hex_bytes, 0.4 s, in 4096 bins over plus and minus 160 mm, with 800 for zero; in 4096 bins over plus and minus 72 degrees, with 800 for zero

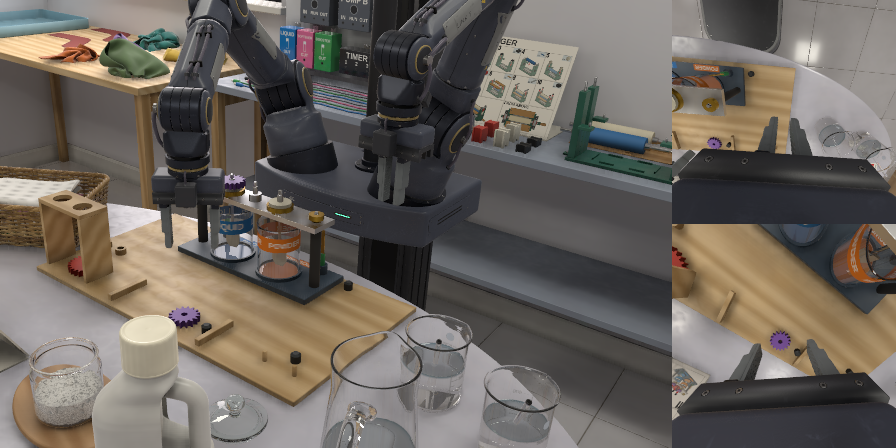R -219 512 1062, 1 100 1, 100 -1 5, 64. L 109 413 1055, 0 100 0, 81 0 -59, 17. Base. Camera 1385, 2 41 91, 100 -5 0

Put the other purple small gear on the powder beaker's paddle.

653788BD98088027AB636800800800800800800D81800800800
